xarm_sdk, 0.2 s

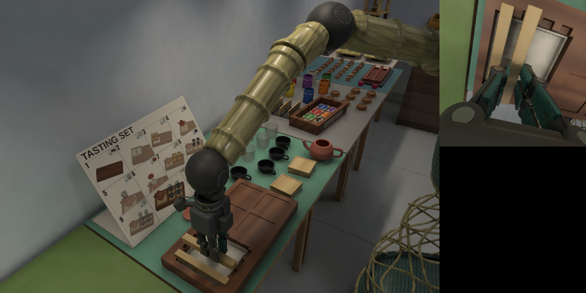R 791 318 835, 0 0 -100, -45 -89 1, 18. Camera 679 811 1460, 14 -82 -56, -99 -14 -4
arm.set_servo_cartesian([790.6, 318.0, 835.0, 179.7, 0.0, -27.0])
arm.set_gripper_position(136)

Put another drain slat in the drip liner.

arm.set_servo_cartesian([790.9, 319.5, 827.7, 180.0, -0.1, -27.0])
arm.set_gripper_position(93)
